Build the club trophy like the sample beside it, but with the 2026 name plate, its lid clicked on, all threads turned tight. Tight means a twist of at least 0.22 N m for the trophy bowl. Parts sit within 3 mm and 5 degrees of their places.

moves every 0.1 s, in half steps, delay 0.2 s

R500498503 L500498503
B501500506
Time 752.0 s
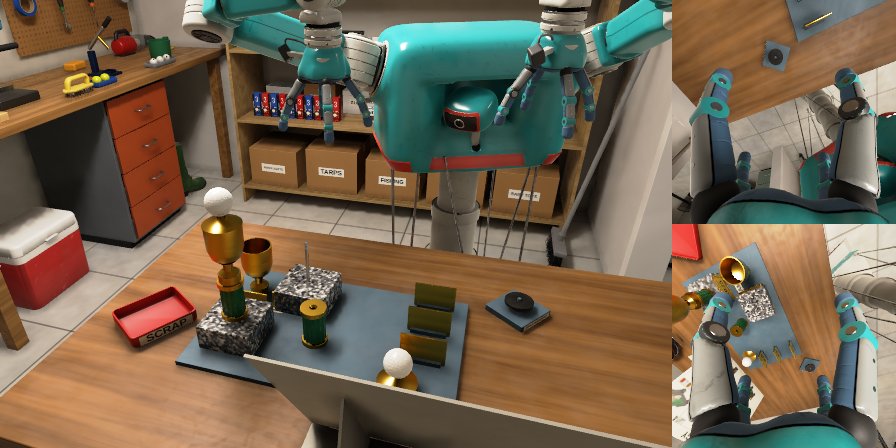C529 R492566459501600500600499510126t500427623i572500623m500572623r428500623e438527505 L578561444499600500400499491126t500573623i573500623m500427623r427500623e644520473

B503500520
R502498499 B505500539
L504498499 B506501552
B507502554
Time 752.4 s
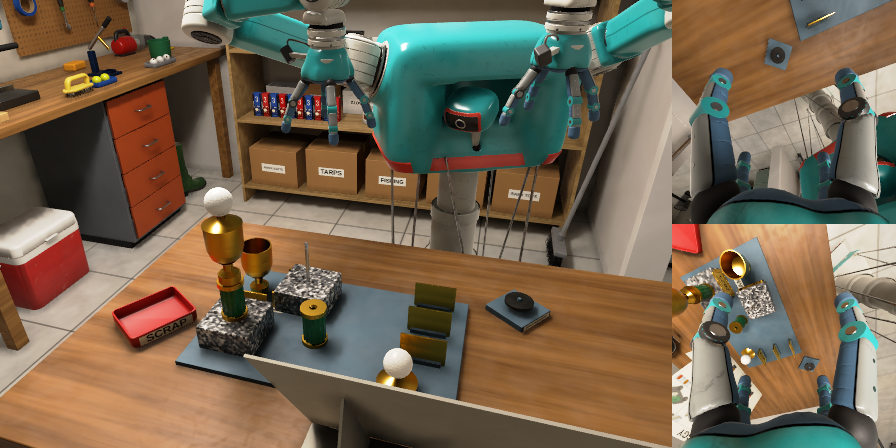C529 R495566456501600500599499513126t500427623i572500623m500572623r428500623e439527502 L582561444500600500401500487126t500573623i573500623m500427623r427500623e645520474

R502498499 L502498499 B506504546
B505505529
L496496502
R496496505
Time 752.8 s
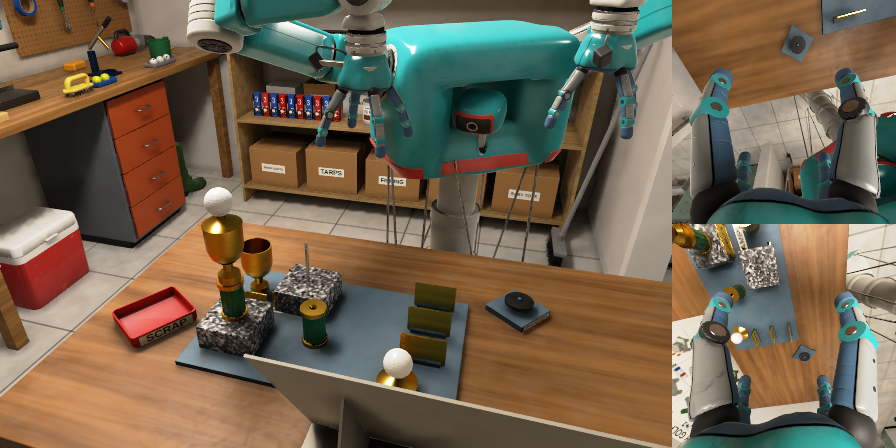C529 R509566441501600500596499528126t500427623i572500623m500572623r428500623e447527478 L597561442499600500404499473126t500573623i573500623m500427623r427500623e655520482

hold
hold
L500498500
hold
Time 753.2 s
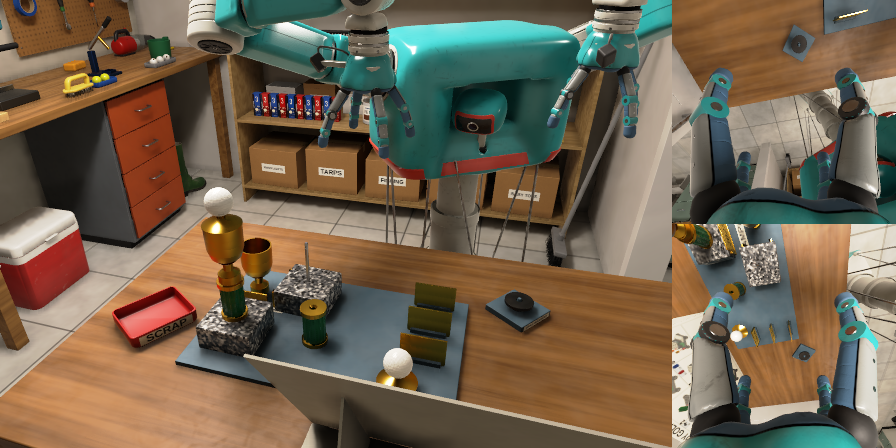C529 R509566441501600500596499528126t500427623i572500623m500572623r428500623e448527476 L597561443499600500404499472126t500573623i573500623m500427623r427500623e656520483

hold
hold
hold
hold
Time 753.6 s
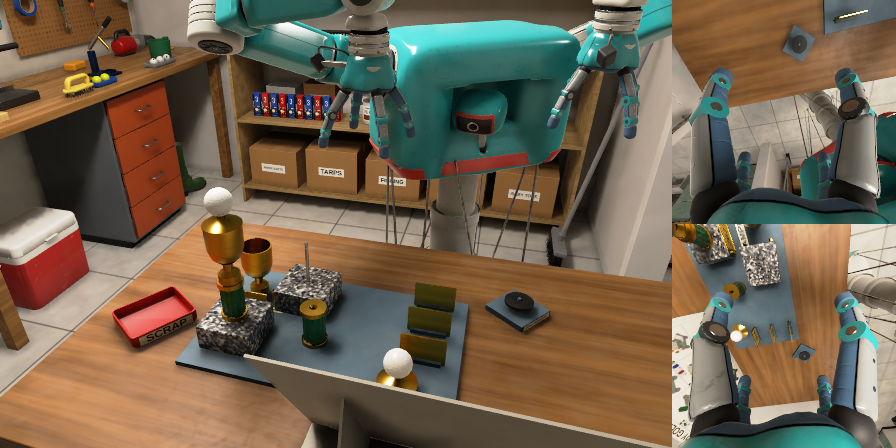C529 R509566441501600500596499528126t500427623i572500623m500572623r428500623e448527476 L597561442499600500404499472126t500573623i573500623m500427623r427500623e655520483

B500500500 E496497
E479484
E455466
E441455
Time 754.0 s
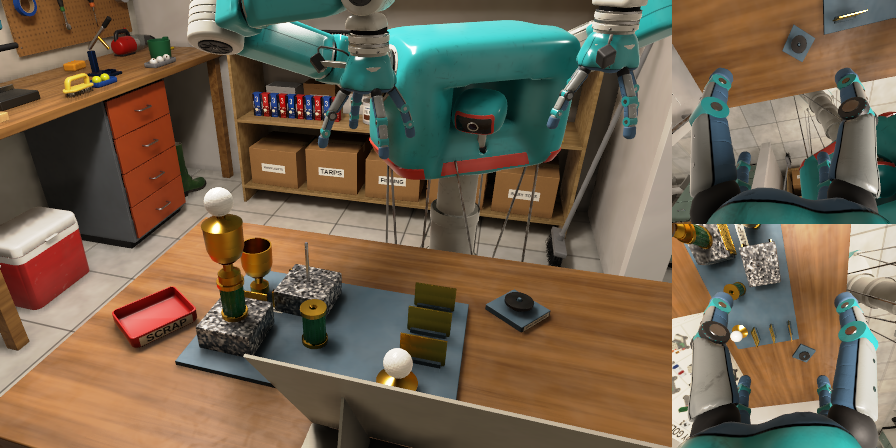C529 R509566441501600500596499528126t500427623i572500623m500572623r428500623e447527476 L597561442499600501404499472126t500573623i573500623m500427623r427500623e655520483

E447460
R500498500
hold
hold
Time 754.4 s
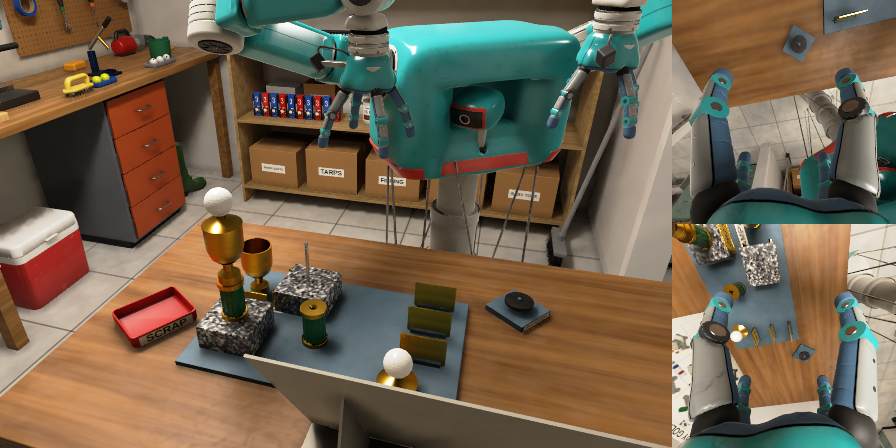C529 R509566441501600500596499528126t500427623i572500623m500572623r428500623e447527476 L597561442499600500404499472126t500573623i573500623m500427623r427500623e655520483

hold
hold
hold
hold
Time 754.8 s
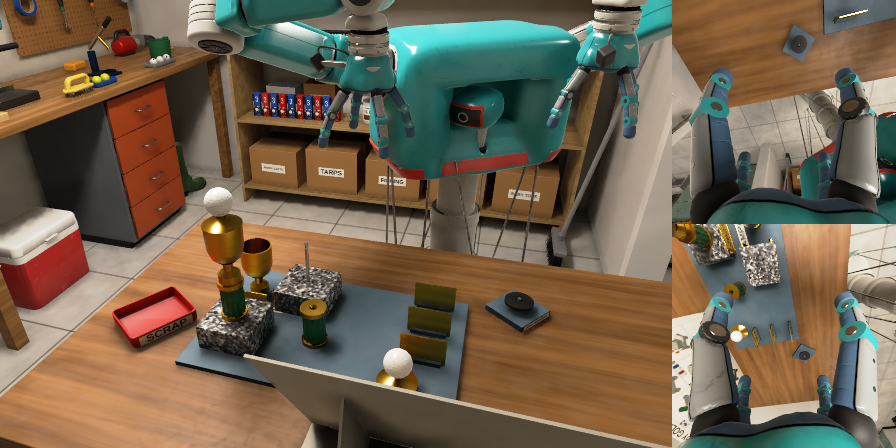C529 R509566441501600500596499528126t500427623i572500623m500572623r428500623e448527476 L597561442499600500404499472126t500573623i573500623m500427623r427500623e655520483

R512518492500510500500t500508500i492500500m500492500r508500500
R524538481500522500500t500512500i488500500m500488500r512500500
R527544479500540500500t500511500i489500500m500489500r511500500
R524538481499556499500t500509499i490500499m500490499r510500499
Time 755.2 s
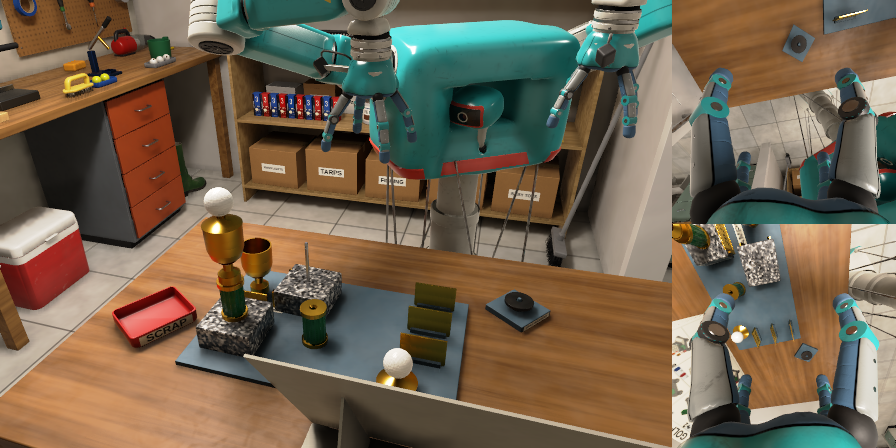C529 R511569440501600500597499523122t500432624i568500624m500568624r432500624e448527475 L597561443499600500404499472126t500573623i573500623m500427623r427500623e655520483

R521534484499564499500t500506500i490500500m500490500r510500500
R519530485500566500500t500505500i489500500m500489500r511500500
R518528484500566500500t500505500i488500500m500488500r512500500
R519530485499566501500t500506500i489500500m500489500r511500500
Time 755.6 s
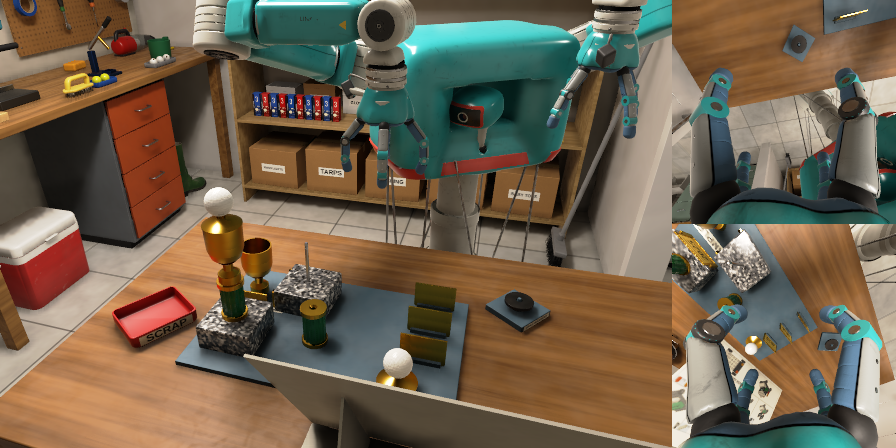C529 R516577435501600500598499482097t500443623i555500623m500555623r445500623e451529469 L597561442499600500404499472126t500573623i573500623m500427623r427500623e655520483

R518530487499566501500t500508500i489500500m500489500r511500500e517502480
R518530487499566499500t500508500i488500500m500488500r512500500e517500482
R519528485499566499500t500509500i488500500m500488500r512500500e518502481
R516530485500566500500t500508500i488500500m500488500r512500500e518506478
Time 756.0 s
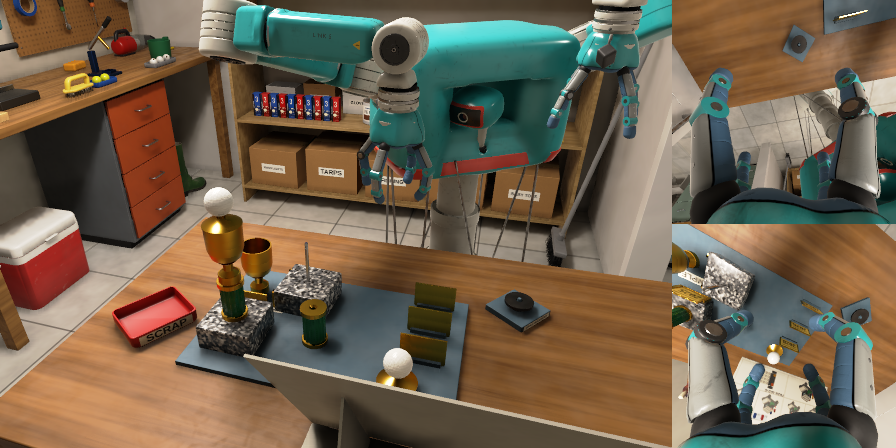C529 R520585432500600499578500437077t500451623i542500623m500542623r458500623e455530464 L597561442499600500404499472126t500573623i573500623m500427623r427500623e655520483

R516530485500566500500t500512500i487500500m500487500r513500500e518506478
R518530487500566500500t500512500i488500500m500488500r512500500
R518528487499566499500t500512500i494500500m500494500r506500500
R518530487499566499500t500513499i495500499m500495499r505500499
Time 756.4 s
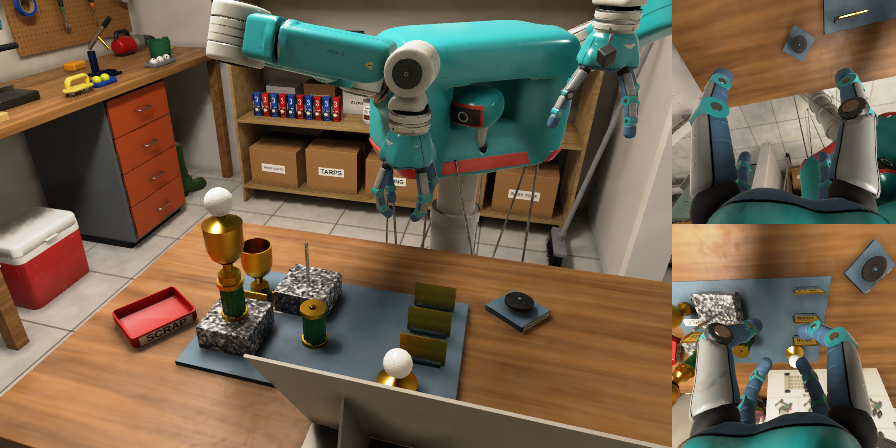C529 R524592428500600500538500408051t500463623i528500624m500528624r472500624e459530460 L597561442499600500404499472126t500573623i573500623m500427623r427500623e655520483

R518530487500564500500t500504499i493500498m500493498r507500498
R519530485500564500500t500511495i480500491m500480491r520500491
R519530485500566500500t500503500i499500500m500499500r501500500
R518530487500566500500t500510497i489500495m500489495r511500495e524506481
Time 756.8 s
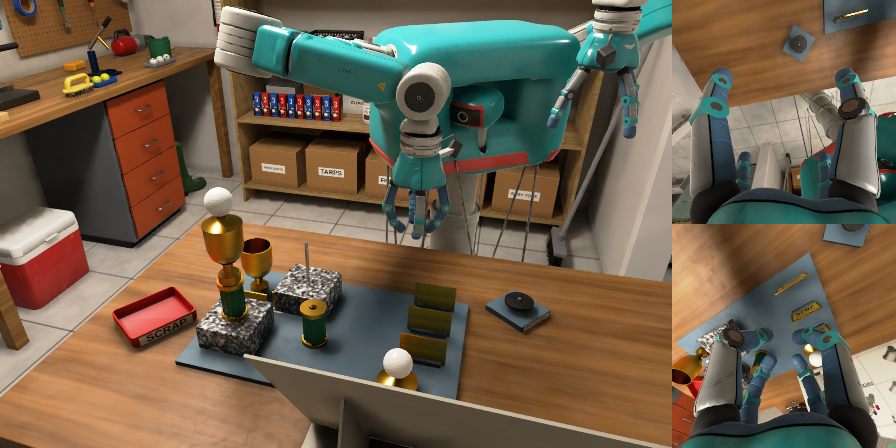C529 R528599424500600500490500401031t500475623i519500622m500519622r481500622e463533455 L597561442499600500404499472126t500573623i573500623m500427623r427500623e655520483

R518530487500566500500t500497503i509500504m500509504r491500504e527504482
R519528485499566501500t500499502
R518532487499566501500
R518536484499564499500
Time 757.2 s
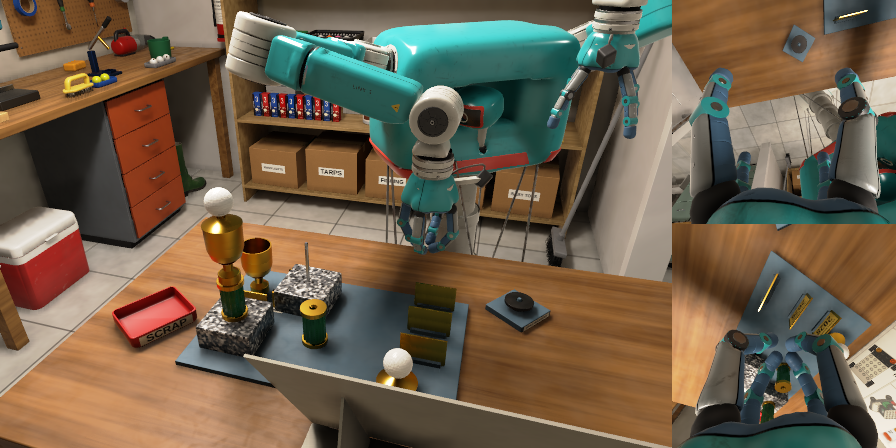C529 R532606421500600500444500417020t500481622i514500621m500514621r486500621e469535451 L597561442499600500404499472126t500573623i573500623m500427623r427500623e655520483

R519540483499552499500
R521544484500536500500
R515538489500518500500i501500500m500501500r499500500
R507526496
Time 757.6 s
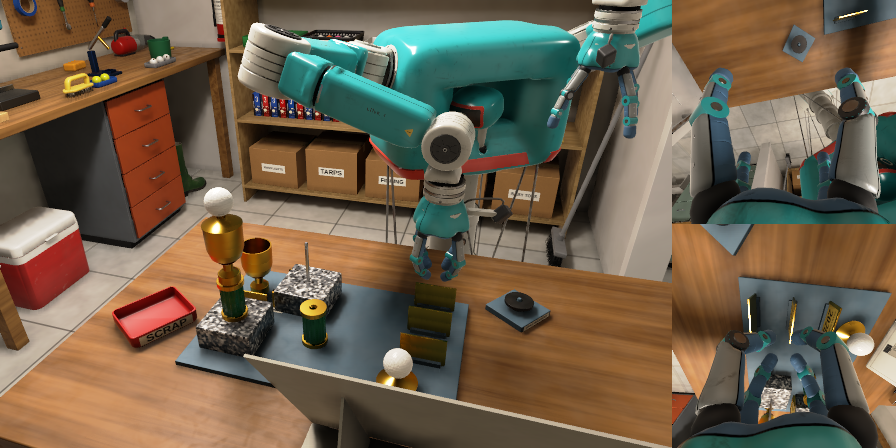C529 R537615417500600500415500448027t500479623i520500623m500520623r480500623e474538446 L597561442499600500404499472126t500573623i573500623m500427623r427500623e655520483

R503512500
R501504501
hold
hold
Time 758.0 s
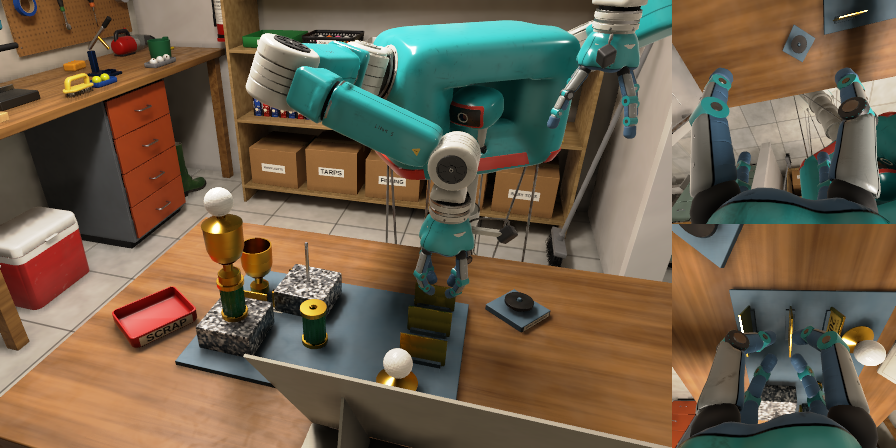C529 R538620415500600500412500452028t500479623i521500623m500521623r479500623e477542444 L597561442499600500404499472126t500573623i573500623m500427623r427500623e655520483

hold
hold
hold
R500494503500502500500
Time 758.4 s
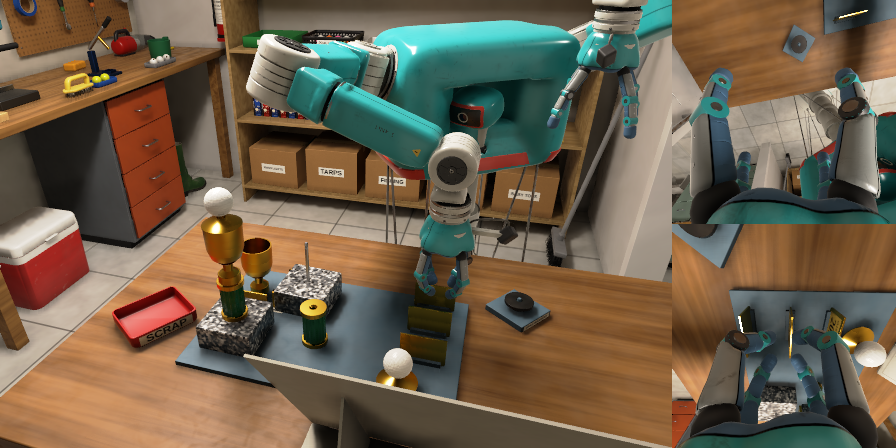C529 R539620415500600500412500452028t500479623i521500623m500521623r479500623e477542444 L597561442499600500404499472126t500573623i573500623m500427623r427500623e655520483

hold
hold
R499496501
hold
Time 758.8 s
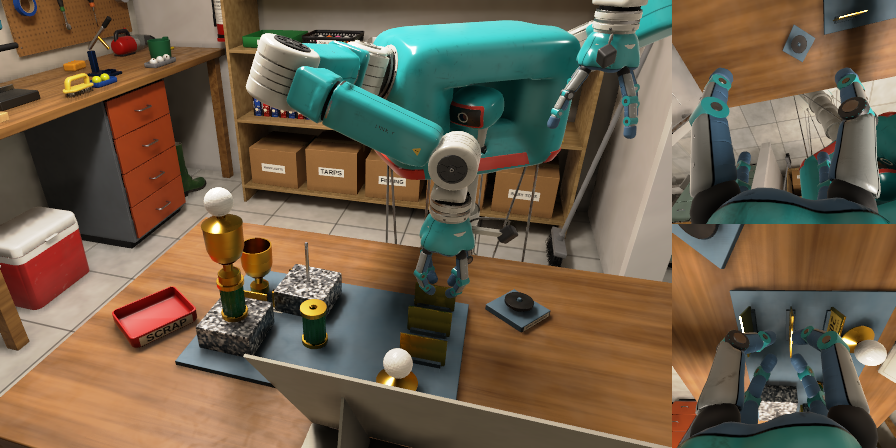C529 R539620416500600500412500453028t500479623i521500623m500521623r479500623e477542444 L597561442499600500404499472126t500573623i573500623m500427623r427500623e655520483

R499492501t500496500i504500500m500504500r496500500
R493474504t500487500i513500500m500513500r487500500
R481452509t500480500i520500500m500520500r480500500e482470516
R452446519t500481500i519500500m500519500r481500500
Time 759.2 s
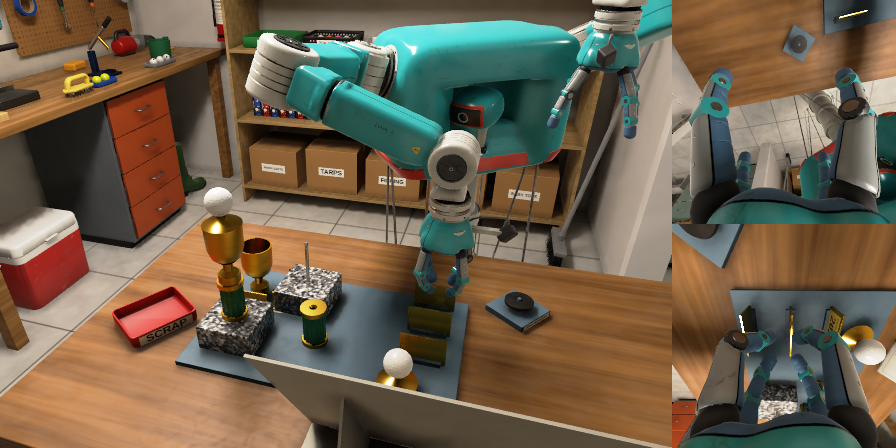C529 R538619416500600500412500453032t500477623i522500623m500522623r478500623e477542444 L597561442499600500404499472126t500573623i573500623m500427623r427500623e655520483

R423452531i513500500m500513500r487500500
R404464537
R402474537
R402482537
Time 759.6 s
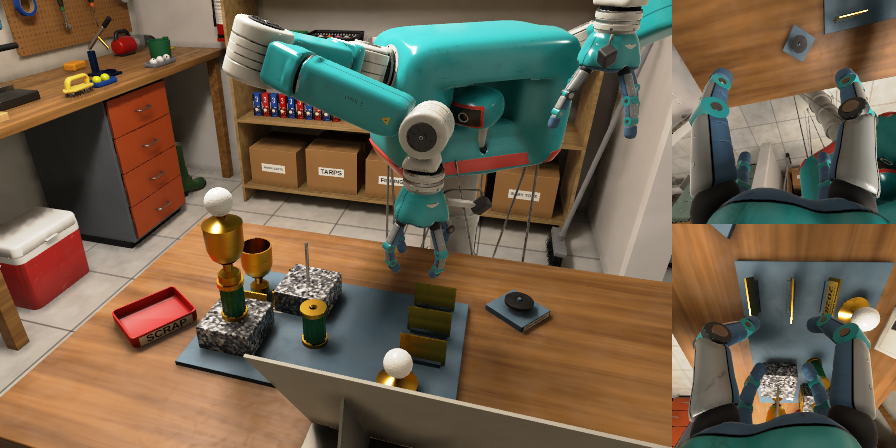C529 R526609420500600500412500453071t500457623i542500623m500542623r458500623e467536451 L597561442499600500404499472126t500573623i573500623m500427623r427500623e655520483

R400484538
R397484538
R397484538
R400484538
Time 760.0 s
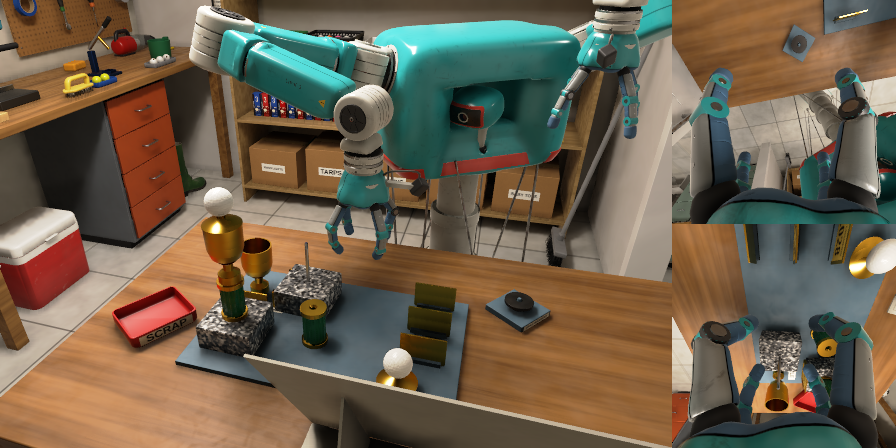C529 R504605428500600500412500453074t500456623i543500623m500543623r457500623e450534468 L597561442499600501404499472126t500573623i573500623m500427623r427500623e655520483

R400486538
R397486538
R399488537500500503500
R404500537
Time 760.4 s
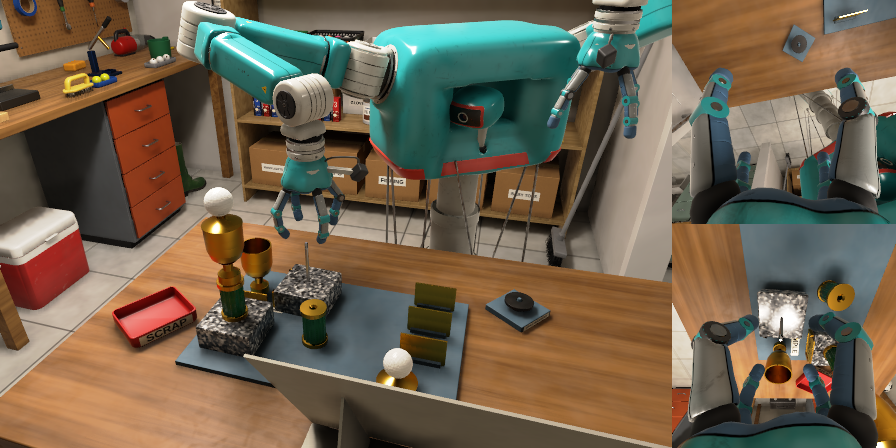C529 R482603437501600500412501453074t500456623i543500623m500543623r457500623e439534489 L597561442499600500404499472126t500573623i573500623m500427623r427500623e655520483

R410512535501500501500e488510570
R432528526
R458540516
R481536509
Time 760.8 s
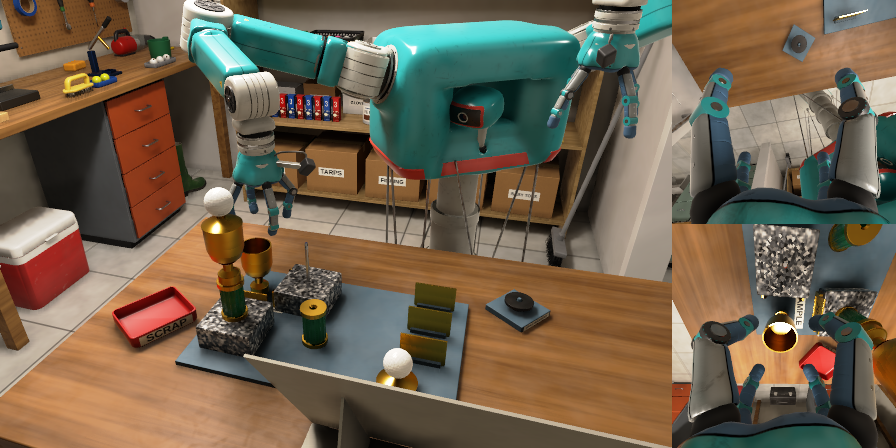C529 R462604444500600500412500453074t500456623i543500623m500543623r457500623e435535507 L597561443499600500404499472126t500573623i573500623m500427623r427500623e655520483

R494524503
R500514500
R501506501
R501500501
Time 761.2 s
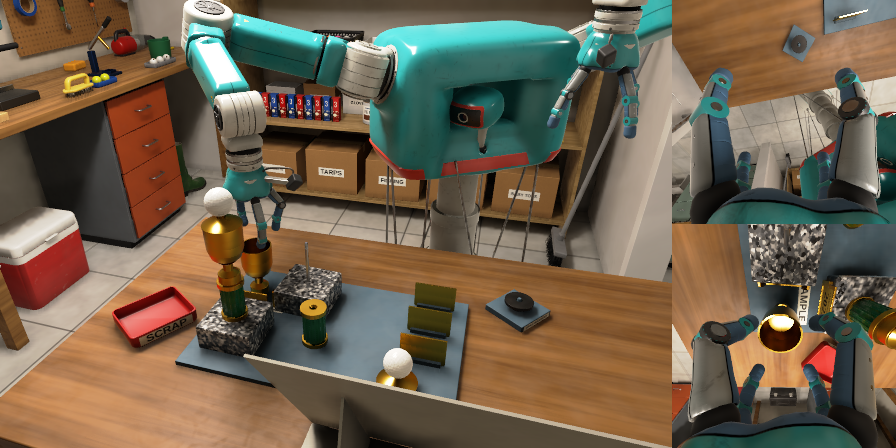C529 R459611445500600500412500453074t500456623i543500623m500543623r457500623e434535509 L597561442499600500404499472126t500573623i573500623m500427623r427500623e655520483

hold
hold
R504512504
R505528509
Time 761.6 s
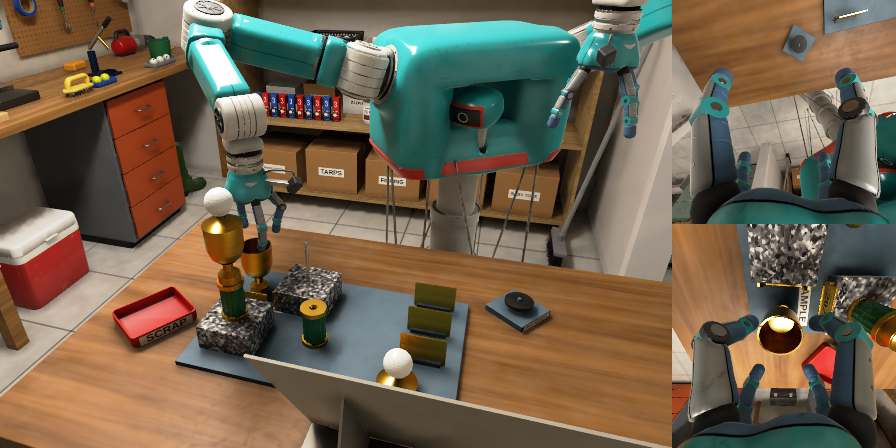C529 R459612445500600500412500453074t500456623i543500623m500543623r457500623e434535509 L597561442499600500404499472126t500573623i573500623m500427623r427500623e655520483

R505536509
R501536504t500503500i497500500m500497500r503500500
R500528503t500507499i491500499m500491499r509500499
R499520501t500503500i498500500m500498500r502500500
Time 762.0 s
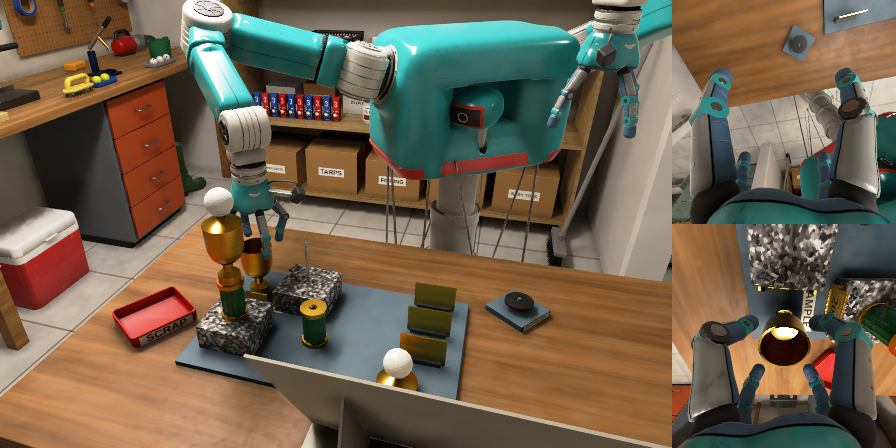C529 R460618446500600500412500453074t500456623i543500623m500543623r457500623e435535507 L597561443499600500404499472126t500573623i573500623m500427623r427500623e655520483

Rt500508499i489500498m500489498r511500498
R500502503t500499500i503500500m500503500r497500500
Rt500498500
Rt500504501i501500501m500502501r499500501
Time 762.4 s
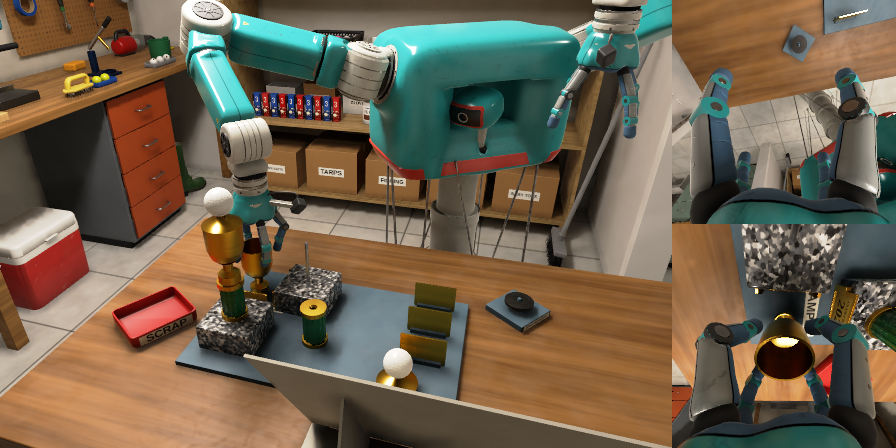C529 R460623446500600500412500453060t500463623i536500622m500536622r464500622e435535505 L597561442499600500404499472126t500573623i573500623m500427623r427500623e655520483

Rt500505500i500500501m500500501r500500501
Ri500500501m500500501r500500501
R500496500i498500500m500498500r502500500
Rt500507498i488500497m500488497r512500497
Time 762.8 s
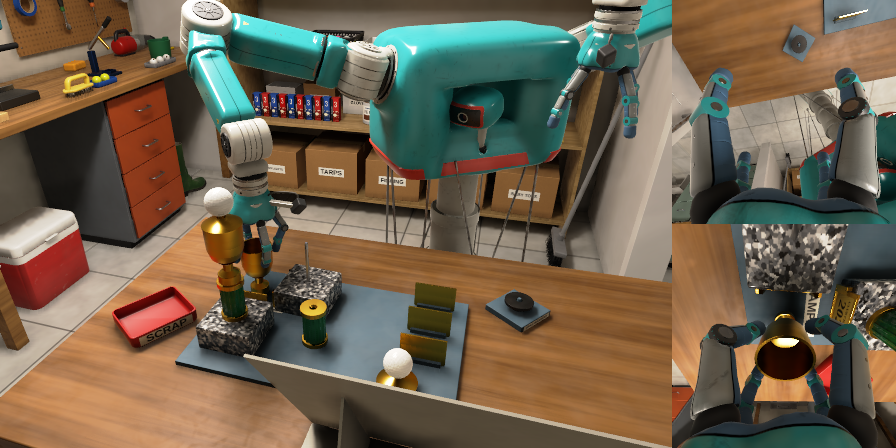C529 R460623447500600500412500453061t500465623i538500623m500539623r461500623e435535505 L597561442499600500404499472126t500573623i573500623m500427623r427500623e655520483

Rt500503500i496500499m500496499r504500499
Rt500499500i495500500m500501500
Rt500508498i488500497m500487497r512500497
Rt500518494i475500491m500472491r526500491
Rt500526489i466500483m500463483r536500483
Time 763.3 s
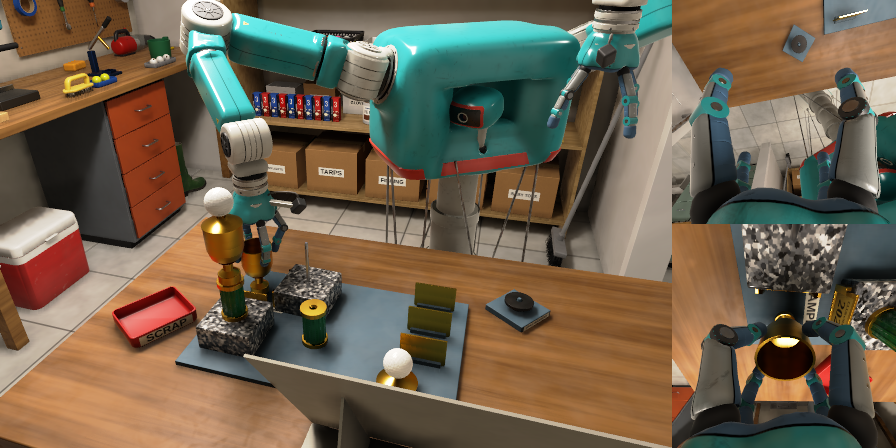C529 R460623446500600500412500453057t500467623i534500623m500537623r464500623e435535505 L597561442499600500404499472126t500573623i573500623m500427623r427500623e655520483

R499494501i466500484
R497488503t500524489m500465484r534500484
R493486504i467500485
R484486506t500523490i468500485r534500485
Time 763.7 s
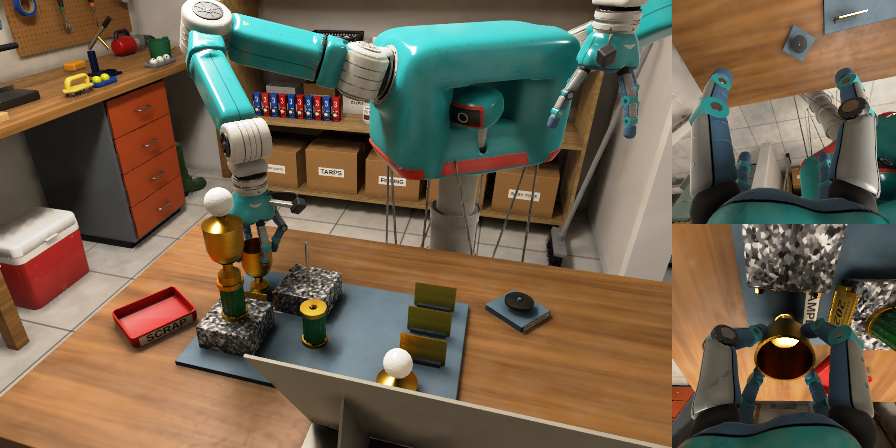C529 R459622446500600500412500453052t500469622i532500622m500535623r466500622e435535505 L597561442499600500404499472126t500573623i573500623m500427623r427500623e655520483

R477490507
R475498509
R481504509
R488506505m500466485r533500485
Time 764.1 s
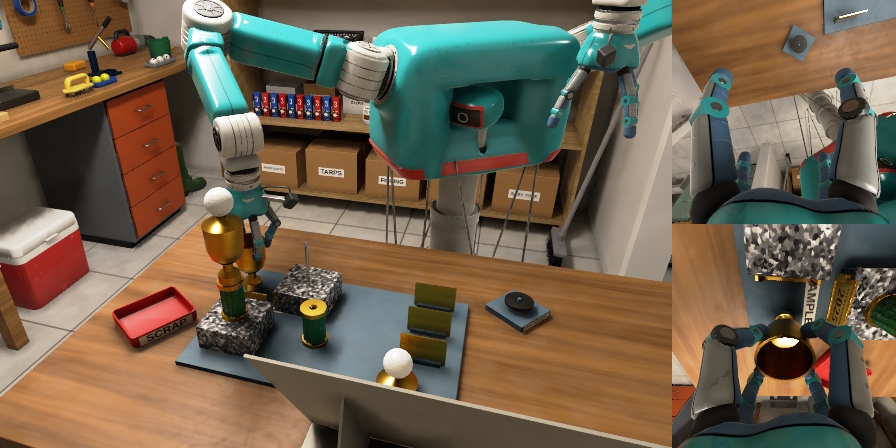C529 R456621447500600500412500453052t500469622i532500622m500535623r466500622e435535508 L597561442499600500404499472126t500573623i573500623m500427623r427500623e655520483

R494504503
R499502501
R501500501
hold
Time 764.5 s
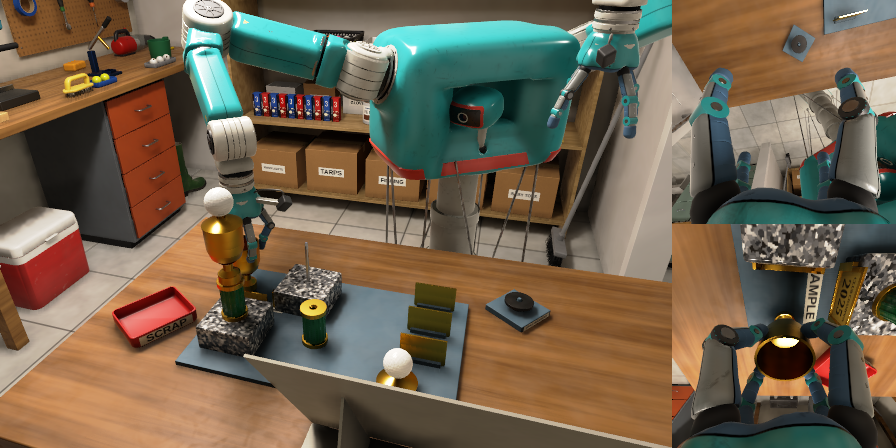C529 R453623448500600500412500453052t500469622i532500622m500535623r466500622e435534509 L597561442499600500404499472126t500573623i573500623m500427623r427500623e655520483

hold
hold
hold
hold
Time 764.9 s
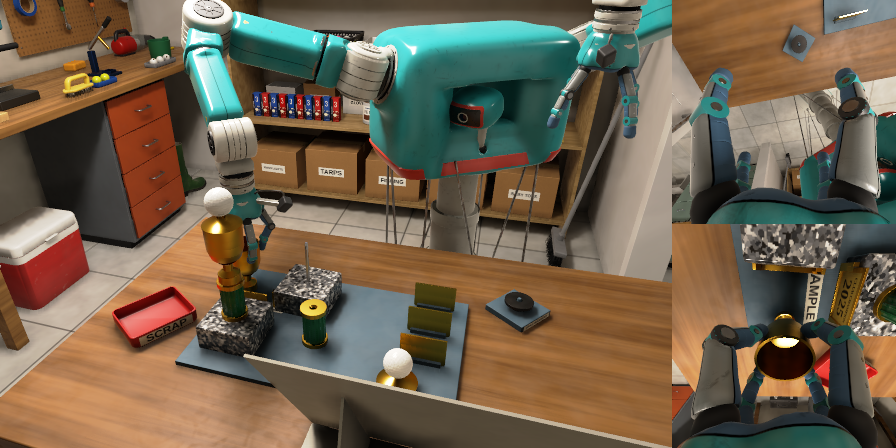C529 R454623448500600500412500453052t500469622i532500622m500535623r466500622e435534509 L597561442499600500404499472126t500573623i573500623m500427623r427500623e655520483

R500496500
hold
R500498500
hold
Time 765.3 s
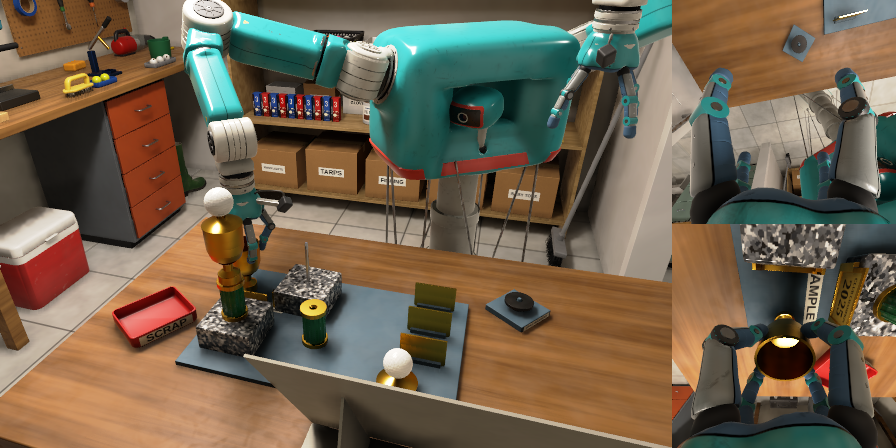C529 R454623448500600500412500453052t500469622i532500622m500535623r466500622e435534508 L597561442499600500404499472126t500573623i573500623m500427623r427500623e655520483

hold
Rt500518493i475500490m499473490r526500490
Rt500506498i491500498m500490498r509500498
Rt500499500i501500500m500501500r499500500
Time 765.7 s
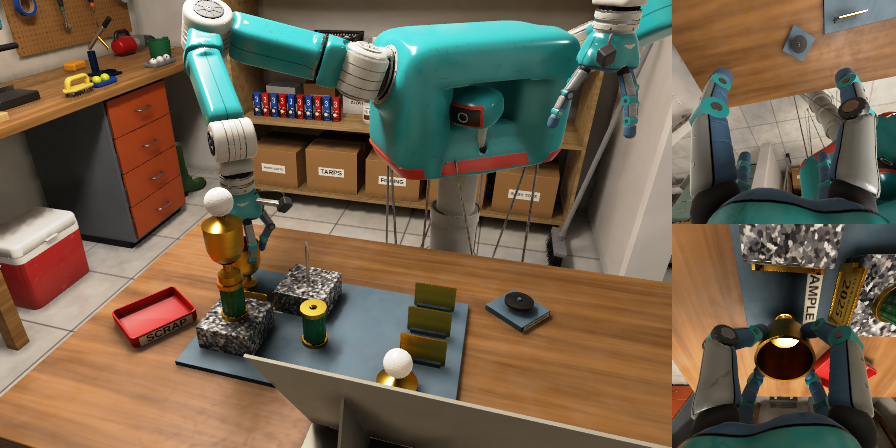C529 R454623448500600500412500453052t500469622i532500622m500535623r466500622e435534508 L597561442499600500404499472126t500573623i573500623m500427623r427500623e655520483

Rt500498500i502500500m500502500r498500500
Rt500497500i503500500m500503500r497500500
Rt500496500i503500500m500503500r497500500
Rt500495500i504500500m500504500r496500500
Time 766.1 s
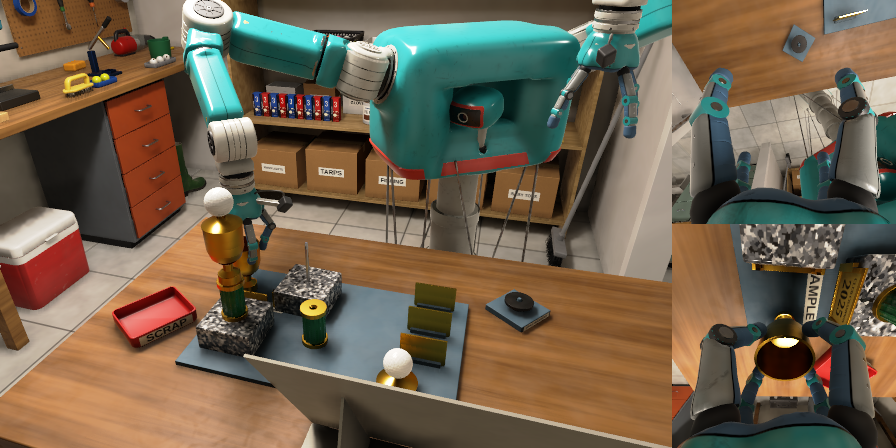C529 R454623448500600500412500453057t500466623i535500623m500537623r464500623e435534508 L597561443499600500404499472126t500573623i573500623m500427623r427500623e655520483

Rm500501500r498500500
R501494501t500495500i505500500m500503500r497500500
R501472501r497500500
R503446500t500504500i496500500m500496500r504500500e497504524
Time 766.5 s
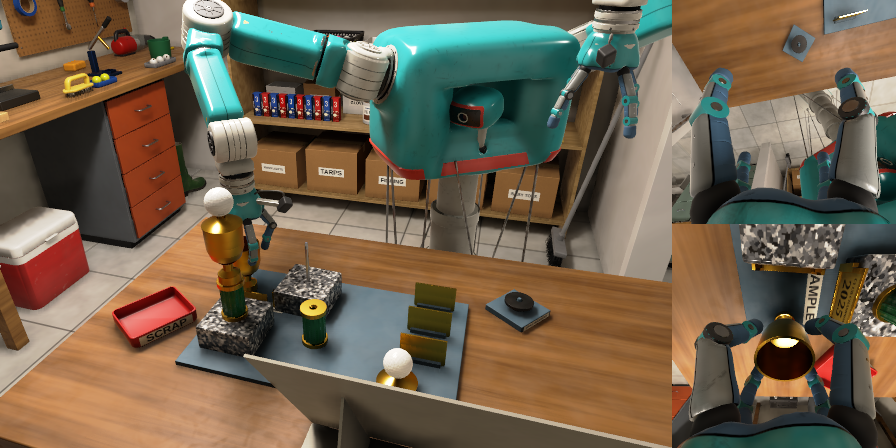C529 R454623448500600500412500453065t500461623i538500623m500540623r461500623e435534508 L597561442499600500404499472126t500573623i573500623m500427623r427500623e655520483

R516426494t500512500i488500500m500488500r512500500e497506521
R535416485
R561432475t500511500i489500500m500488500r512500500
R581458465t500511500i489500500m500488500r511500500
